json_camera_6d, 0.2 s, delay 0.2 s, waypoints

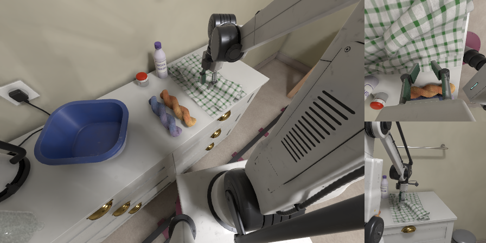R 118 -180 677, -5 54 84, 63 67 -40, 33. Camera 1386, 0 -52 -86
{"arm": {"position": [0.118, -0.180, 0.677], "rotation": [0.778, -0.504, 0.375, 0.626, 0.672, -0.396], "gripper": 0.033}}

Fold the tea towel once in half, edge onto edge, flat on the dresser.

{"arm": {"position": [0.146, -0.138, 0.657], "rotation": [0.780, -0.536, 0.322, 0.626, 0.668, -0.403], "gripper": 0.036}}
